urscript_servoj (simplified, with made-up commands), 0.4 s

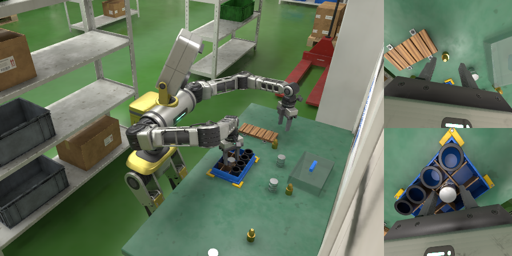R joints 105 -10 -108 94 -82 74 -48, 334 102 55, 12 -7 -99, -51 -86 0, 54. L joints 90 60 -78 80 88 -101 -112, 489 399 142, 0 0 -100, 76 -65 0, 55. Torso joints 389. Base. Camera 758 -1018 1059, -41 71 -57, 86 51 1
right: servoj([1.8313, -0.1687, -1.8892, 1.6461, -1.4390, 1.2889, -0.8412])
right: rq_move(130)
left: servoj([1.5631, 1.0553, -1.3652, 1.3876, 1.5282, -1.7614, -1.9509])
left: rq_move(128)
set_torso([0.389])
set_base([0.000, 0.000, 0.0000])

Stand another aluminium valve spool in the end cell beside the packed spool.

right: servoj([1.8699, -0.1476, -1.8464, 1.6581, -1.4025, 1.3259, -0.8561])
left: servoj([1.5632, 1.0557, -1.3651, 1.3887, 1.5282, -1.7616, -1.9502])
